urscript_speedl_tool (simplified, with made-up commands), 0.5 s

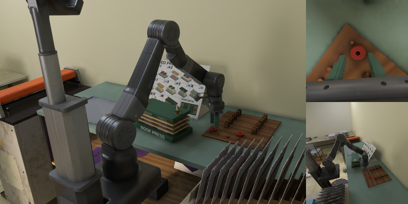R 258 708 1372, 0 100 0, -16 0 99, 46. Base. Camera 760, -3 39 92, 100 7 0

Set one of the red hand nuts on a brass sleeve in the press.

speedl(in_tool([0.003, 0.001, 0.014, 0.00, 0.00, 0.00]), a=5)
rq_move(149)
set_base([0.000, 0.000, 0.000])
